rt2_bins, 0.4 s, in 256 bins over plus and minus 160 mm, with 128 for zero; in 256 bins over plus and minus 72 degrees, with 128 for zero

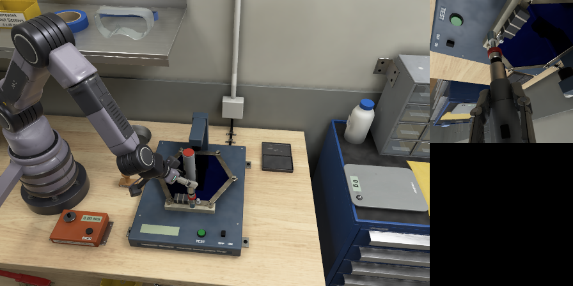R 468 -95 221, 45 43 -78, -71 71 -1, 27. Camera 594 -647 887, -7 72 -69, 100 10 0

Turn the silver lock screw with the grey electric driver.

0 131 143 127 128 128 128 255
